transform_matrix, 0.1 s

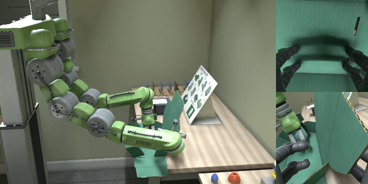R 607 -113 903, 11 93 -36, 95 -20 -22, 46, tips 18 -31 131, 18 32 131, -18 31 130, -18 -31 130. L 532 67 799, 10 -1 -99, 0 100 -1, 89, tips 18 52 146, 18 -52 146, -18 -52 147, -18 51 147. Base. Camera 373 -1387 1599, 6 94 -34, 100 -7 -2
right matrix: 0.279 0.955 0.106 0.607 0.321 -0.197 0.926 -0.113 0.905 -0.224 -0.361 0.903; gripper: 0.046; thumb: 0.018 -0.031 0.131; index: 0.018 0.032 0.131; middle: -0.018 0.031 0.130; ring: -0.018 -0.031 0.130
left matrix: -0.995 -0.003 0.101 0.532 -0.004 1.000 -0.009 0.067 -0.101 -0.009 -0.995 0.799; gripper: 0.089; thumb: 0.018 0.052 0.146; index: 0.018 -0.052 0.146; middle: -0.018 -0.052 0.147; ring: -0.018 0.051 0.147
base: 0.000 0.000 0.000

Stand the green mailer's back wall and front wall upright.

right matrix: 0.038 0.998 -0.040 0.581 0.420 0.020 0.907 -0.119 0.907 -0.051 -0.419 0.902; thumb: 0.018 -0.030 0.130; index: 0.018 0.030 0.131
left matrix: -0.995 -0.003 0.102 0.529 -0.003 1.000 0.001 0.067 -0.102 0.000 -0.995 0.787; gripper: 0.074; thumb: 0.018 0.048 0.147; index: 0.018 -0.049 0.148; ring: -0.018 0.052 0.147
